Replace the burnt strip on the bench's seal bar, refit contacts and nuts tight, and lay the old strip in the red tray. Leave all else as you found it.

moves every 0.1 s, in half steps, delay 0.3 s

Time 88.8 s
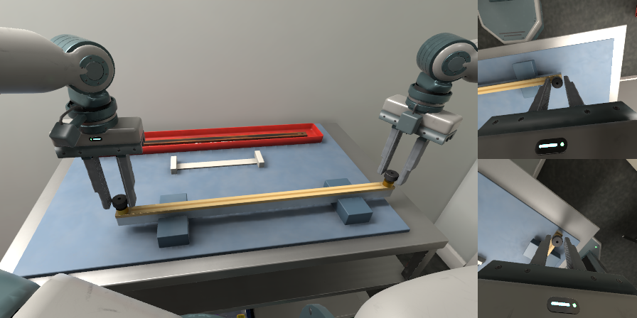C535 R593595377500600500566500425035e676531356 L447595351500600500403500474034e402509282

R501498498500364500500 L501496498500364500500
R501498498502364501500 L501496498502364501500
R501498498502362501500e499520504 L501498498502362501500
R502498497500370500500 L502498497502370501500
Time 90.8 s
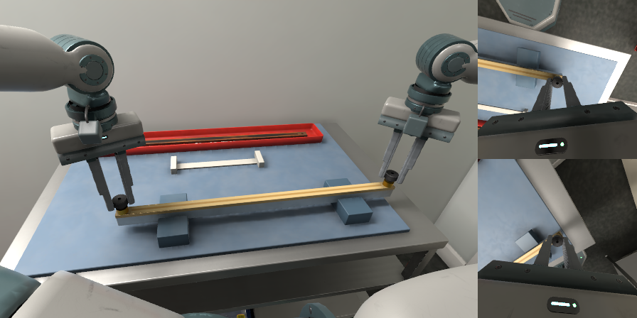C535 R593595377500600500578500437026e676532357 L448595351500600500409500459026e403507282

R504498498500636500500 L501498498500636500500
R504498498500638500500 L501498498500638500500e490528507
R502498497500638500500 L501498498500638500500
R502498497500638500500e495474494 L501498498500638500500
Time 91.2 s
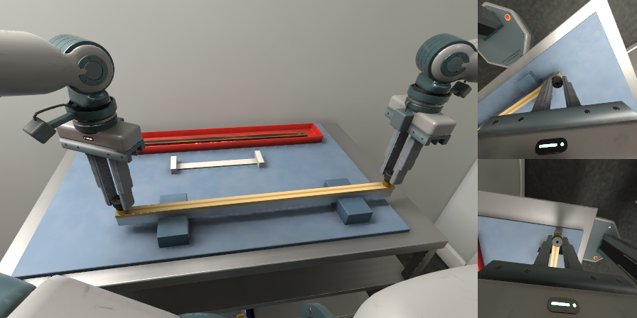C535 R593595377500600500505500400026e676528356 L448595351500600500408500540026e401512282

R502496497500638500500 L501498498500636500500
R502496497500638500500 L501498498500636500500
R502496497500638500500e493472492 L501498498500638500500e494520505
R502496497500636500500 L501498498500638500500
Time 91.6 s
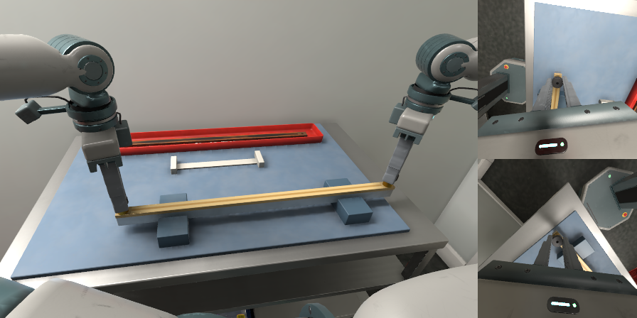C535 R593595377500600500429500429026e675524355 L448595352500600500468500595026e399517283

R502496497500636500500 L501498498500638500500
R502496497500636500500e490470493 L501498498500638500500
R502496497500638500500 L501498498500638500500
R502496497500638500500e490466490 L501496498500638500500e495518506
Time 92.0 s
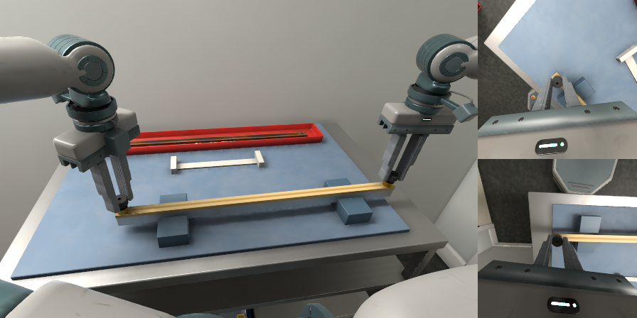C535 R593595377500600500400500505026e675519353 L448595352500600500549500587026e398520283

R502496497500638500500 L501496498500636500500
R502496497500630500500 L500496497500630500500
R502496497500590500500 L500496497500590500500
R501496498500546500500 L500496497500546500500
